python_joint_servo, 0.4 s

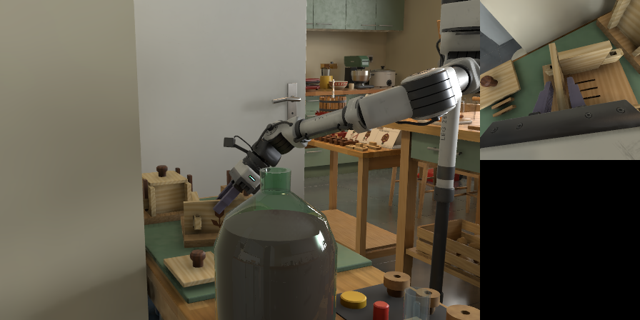R joints -35 86 109 102 142 52 -74, 854 -172 96, 66 -20 -73, -29 -96 0, 28. Torso joints 647. Base. Camera 1323 931 432, -43 -89 -18, -90 43 -1
arm.servo_j([-0.614, 1.501, 1.900, 1.785, 2.481, 0.903, -1.295])
arm.gripper.move(0.028)
torso.move(0.647)
base.move(0.000, 0.000, 0.000)

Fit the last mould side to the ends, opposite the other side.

arm.servo_j([-0.639, 1.591, 1.844, 1.888, 2.411, 1.009, -1.361])
torso.move(0.642)
